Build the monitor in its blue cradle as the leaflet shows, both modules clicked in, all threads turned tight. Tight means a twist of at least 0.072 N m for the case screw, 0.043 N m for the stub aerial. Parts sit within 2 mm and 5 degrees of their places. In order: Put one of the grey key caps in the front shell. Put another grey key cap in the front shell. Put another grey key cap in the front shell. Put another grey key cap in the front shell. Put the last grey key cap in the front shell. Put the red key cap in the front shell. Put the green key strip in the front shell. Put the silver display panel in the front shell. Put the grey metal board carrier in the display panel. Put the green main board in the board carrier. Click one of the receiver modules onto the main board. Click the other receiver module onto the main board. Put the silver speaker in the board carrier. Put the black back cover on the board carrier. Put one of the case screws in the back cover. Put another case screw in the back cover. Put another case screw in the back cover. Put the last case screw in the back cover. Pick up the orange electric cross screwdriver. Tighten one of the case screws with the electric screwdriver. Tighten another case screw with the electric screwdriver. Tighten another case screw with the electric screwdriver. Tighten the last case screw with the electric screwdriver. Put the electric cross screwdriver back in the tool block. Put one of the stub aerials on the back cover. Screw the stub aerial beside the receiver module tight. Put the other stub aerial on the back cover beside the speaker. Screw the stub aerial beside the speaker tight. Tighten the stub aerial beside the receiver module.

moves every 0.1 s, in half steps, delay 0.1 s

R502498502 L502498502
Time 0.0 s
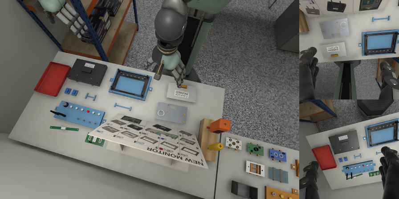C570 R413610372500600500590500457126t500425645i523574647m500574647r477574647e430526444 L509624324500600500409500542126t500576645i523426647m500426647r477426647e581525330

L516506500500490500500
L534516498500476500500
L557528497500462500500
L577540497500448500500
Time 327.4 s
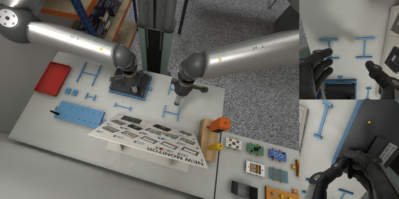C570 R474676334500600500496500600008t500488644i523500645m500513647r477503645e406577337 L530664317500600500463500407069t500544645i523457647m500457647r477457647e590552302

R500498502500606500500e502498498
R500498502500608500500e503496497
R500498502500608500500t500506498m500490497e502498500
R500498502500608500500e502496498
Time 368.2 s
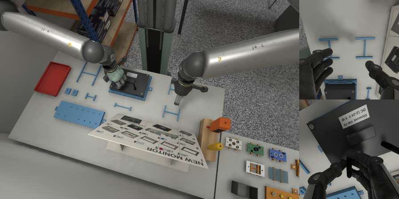C570 R453675340501600501570500429007t500486645i523501645m500511648r477502645e385578351 L531664317500600500463500407069t500544645i523457647m500457647r477457647e590552302

R495500497500608500500e499492496
R495500497498598500500
R496500499498562500500
R496500499500524500500
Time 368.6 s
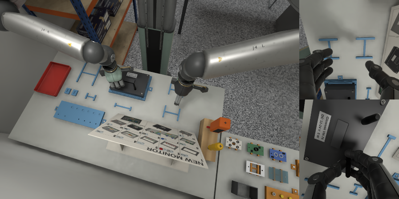C570 R453675340500600500503500400007t500485645i523501644m500510647r477502645e385579352 L531664317500600500463500407069t500544645i523457647m500457647r477457647e590552302

hold
hold
R496500499498496500500t500506498m500492497
Rt500502499m500497499
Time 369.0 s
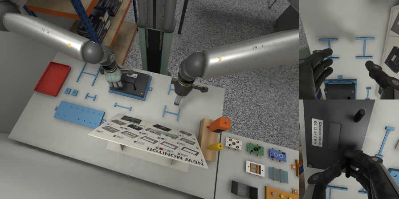C570 R452675340501600500499500400007t500485645i523501644m500510647r477502645e384579352 L531664317500600500463500407069t500544645i523457647m500457647r477457647e590552302

R496500499498494500500t500499500m500501500
R496500499500486502500i500501500r500501500
R496500501500450500500i500502500m500501500r500502500
R498498502498414500500t500499500m500501500e501482487
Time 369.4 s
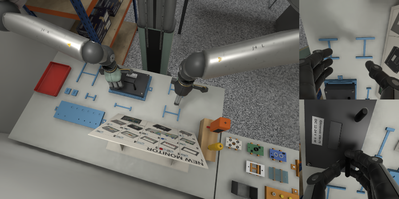C570 R452676340500600501508501400010t500483645i523501644m500511648r477502645e385578351 L530664317500600500463500407069t500544645i523457647m500457647r477457647e590552302

R500498502498398500500t500498500i500504500m500503500r500504500
R502498502500394500500t500495500i500508501m500506500r500508501e504478483
R500500502500394500500t500497499i500511501m500505499r500510501
R499500504500394500500t500499499i500510501m500503499r500509501e506472480
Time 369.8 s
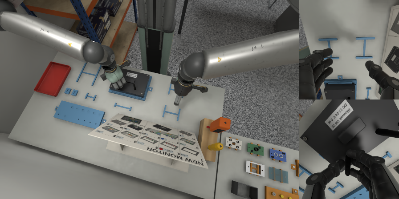C570 R452676340500600500582500442018t500480645i523509645m500516647r477510645e386573348 L530664317500600500463500407069t500544645i523457647m500457647r477457647e590552302

R501498504500396500500t500501500i500507501r500506501
R500498502498394500500t500502500
R498498502500394498500t500502500i500502501
R498498502500396498500m500499500e509472484
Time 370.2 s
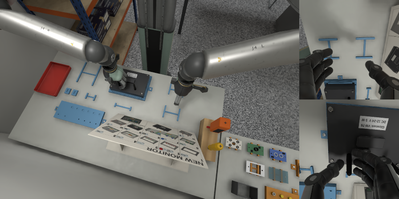C570 R452675340500600500598500518018t500481645i523515646m500517647r477515646e387569344 L530664317500600500463500407069t500544645i523457647m500457647r477457647e590552302

R498500502498396500500
R501500504500396500500
R501498504500396500500
R498498500498396500500e514472482
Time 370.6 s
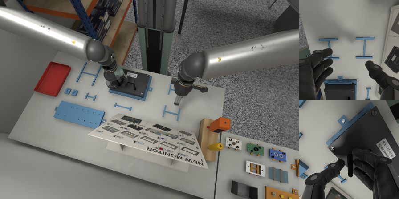C570 R452676340500600500565500576016t500482645i523516647m500516647r477515646e390563340 L530664317500600500463500407069t500544645i523457647m500457647r477457647e591552302

R498498502500394500500
R500498502500394500500e507494494
R500500502498396500500
R498500502498398498500e493504506
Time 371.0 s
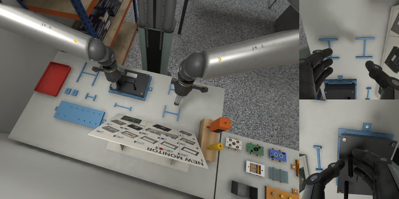C570 R452676340500600500490500600017t500482645i523516647m500516647r477515646e392560338 L531664317500600500463500407069t500544645i523457647m500457647r477457647e591552302

R498498502500394498500
R498498502500394500500e500500500
R500498500498394500500e500500500
R500500502500398500500e497504503
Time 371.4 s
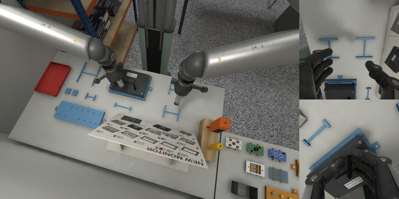C570 R452675340500600500422500563016t500482645i523516647m500516647r477515646e392560338 L530664317500600500463500407069t500544645i523457647m500457647r477457647e591552302

R500500502500394500500e498500500
R499500504500404500500
R498498502498440498500
R500498502498480498500
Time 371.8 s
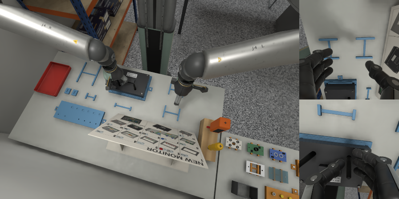C570 R452676340500600500400500495016t500482645i523516647m500516647r477515646e393559338 L530664317500600500463500407069t500544645i523457647m500457647r477457647e590552302

hold
hold
Rt500501500i500498500m500498500r500499500
Rt500504500i500495500m500495500r500496500
Rt500504500m500495500
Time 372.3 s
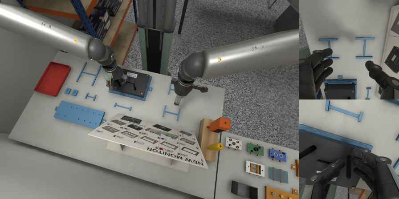C570 R452676340500600499400500491012t500484645i523513647m500513647r477514646e392559338 L530664317500600500463500407069t500544645i523457647m500457647r477457647e590552302

Rt500504500i500495500m500495500r500496500
Rt500504500i500495500m500499500r500496500
Rt500499500i500495500r500496500
R498500502i500495500r500496500
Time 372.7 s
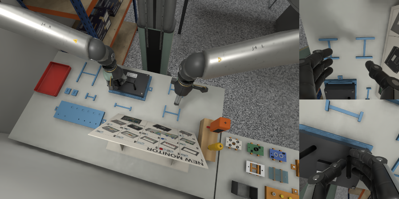C570 R452675340500600499400500491010t500485645i523508647m500512647r477510646e392559338 L530664317500600500463500407069t500544645i523457647m500457647r477457647e590552302

Ri500496500r500496500
Ri500497500r500496500
Rt500507498i500498499m500496498r500499499
Rt500513495i500496497m500493497r500497498
Rt500516493i500494496m500490496r500495497
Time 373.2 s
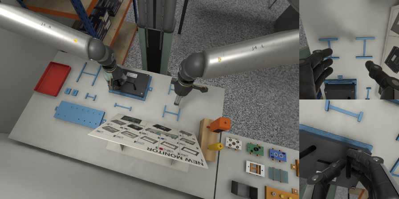C570 R452676340500600499400500491008t500485645i523504646m500512647r477505646e392559338 L530664317500600500463500407069t500544645i523457647m500457647r477457647e590552302

R498498502500494500500
R498498502500470500500t500513494i500497499m500489496e492512508
R498498502500450500500m500488496
R496498501500458500500
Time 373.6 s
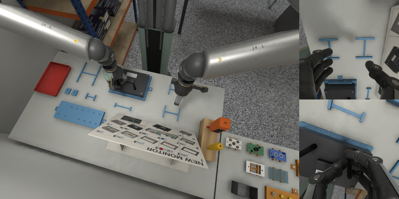C570 R452676340500600500403500476006t500488644i523499643m500512647r477501643e392560339 L531664317500600500463500407069t500544645i523457647m500457647r477457647e591552302

R496498501500476500500
R496498501500494500500
R496498501500510500500
R496498501500548500500r500499500
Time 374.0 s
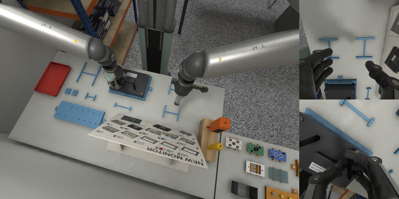C570 R452676340500600500407500463006t500488644i523498643m500512647r477501643e392560338 L531664317500600500463500407069t500544645i523457647m500457647r477457647e591552302

R496498501500584500500
R498498500500600500500i500499500m500487495
R498498502500602500500
R498498502500602500500t500512495
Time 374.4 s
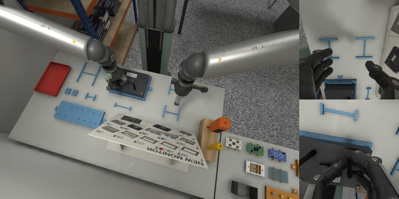C570 R452676340500600500403500523006t500488644i523498643m500512647r477500643e389565342 L530664317500600500463500407069t500544645i523457647m500457647r477457647e591552302

R500498502500602500500
R500498502500602500500
R500498502500600500500m500486495
R500498502500602500500e494516512
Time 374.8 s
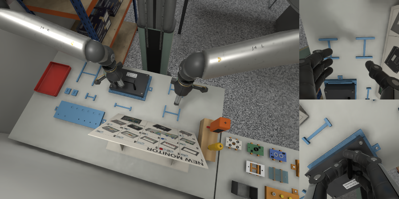C570 R452676340500600500446500584006t500489644i523498643m500513647r477500643e387571346 L530664317500600500463500407069t500544645i523457647m500457647r477457647e591552302

R502498502500602500500e499508504
R500498502500600500500
R502498500500600500500i500499500m500484494r500499500
R502498500500602500500e496516511
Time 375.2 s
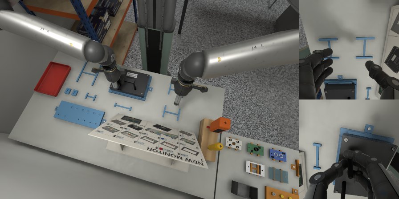C570 R452676340500600500529500596006t500489644i523497643m500514648r477500643e386574348 L530664317500600500463500407069t500544645i523457647m500457647r477457647e591552302

R502498500500604500500
R502498498500604500500
R502498498500600500500
R501498496498602500500e499506504
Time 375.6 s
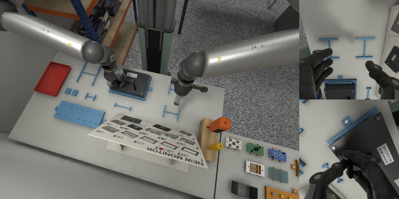C570 R452676341500600501583499556006t500489644i523497643m500513648r477499643e385578351 L530664317500600500463500407069t500544645i523457647m500457647r477457647e590552302

R503498495498602500500e502490491
R501498494498602500500e502488491
R501498494500598500500
R501498494500584500500
